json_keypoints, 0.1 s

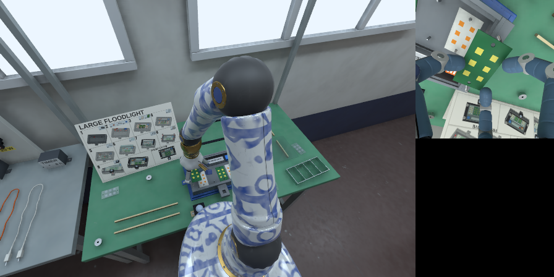R 395 84 916, 1 5 -100, -1 100 5, 50, tips 0 -35 137, 26 17 137, -27 17 137. Base. Camera 13 129 1605, 61 -19 -77, -29 -96 0
{"arm": {"points": [394.0, 77.7, 1036.2, 395.3, 48.6, 914.6, 394.3, 118.5, 918.0], "thumb": [0.0, -35.1, 136.6], "index": [26.5, 17.2, 136.8], "middle": [-27.3, 17.4, 137.3]}, "base": [0.0, 0.0, 0.000]}

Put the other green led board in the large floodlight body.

{"arm": {"points": [397.7, 21.5, 1029.0, 397.6, -0.1, 907.8, 397.3, 54.9, 910.5], "thumb": [0.0, -30.9, 135.1], "index": [26.7, 15.1, 136.6], "middle": [-27.3, 15.3, 137.2]}, "base": [-0.1, 0.1, 0.000]}
